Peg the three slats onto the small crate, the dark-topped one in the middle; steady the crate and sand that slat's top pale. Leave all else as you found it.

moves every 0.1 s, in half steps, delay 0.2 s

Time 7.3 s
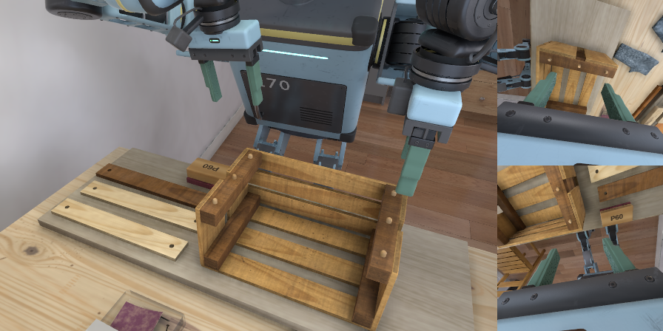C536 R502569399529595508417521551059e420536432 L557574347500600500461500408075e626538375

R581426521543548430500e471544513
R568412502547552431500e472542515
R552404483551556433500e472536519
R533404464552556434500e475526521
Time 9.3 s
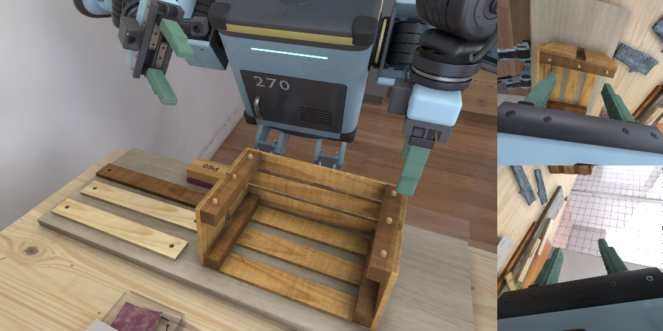C536 R477548359539526412536408489058e406519466 L557574347500600500461500408075e626538375

R416610545560546484500e475534514
R408632574572552485500e460566515
R407642608581552487500e454590519
R417632633583548491500e459592522
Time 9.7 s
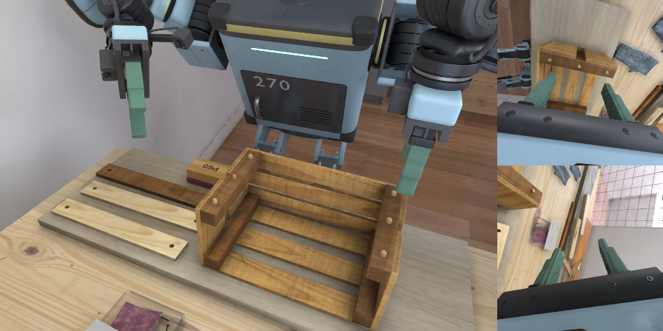C536 R459571367515560421515420442058e400527469 L557574347500600500461500408075e626538375

R432614646581544494500e474562526
R444596650576540493500
R455574635565534495500e485538531
R463556614554528497500e486536529
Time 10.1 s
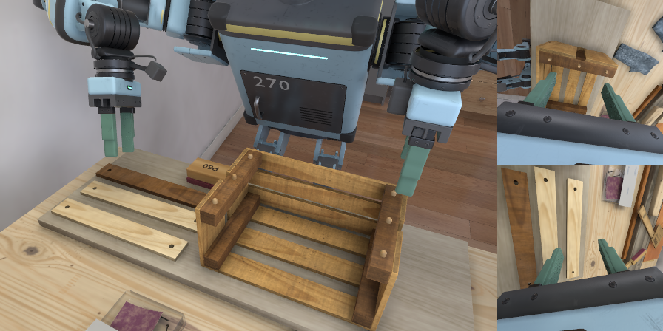C536 R442598396500594467483467407058e394542476 L557574347500600500461500408075e626539375

R467546577534524497500
R465540539514522498500
R475526514503516500500
hold
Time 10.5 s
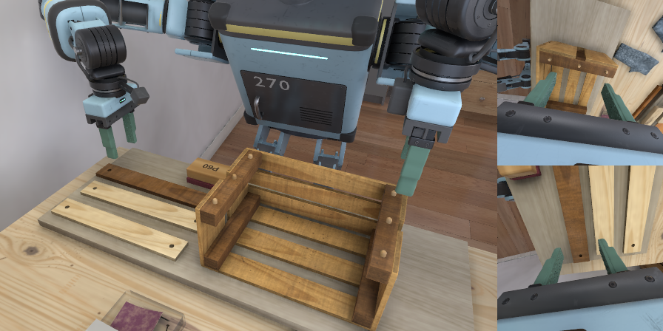C536 R433610417500600500464500407058e391549483 L557574347500600500461500408075e626538375

R498502499
L500500500
hold
R500510500
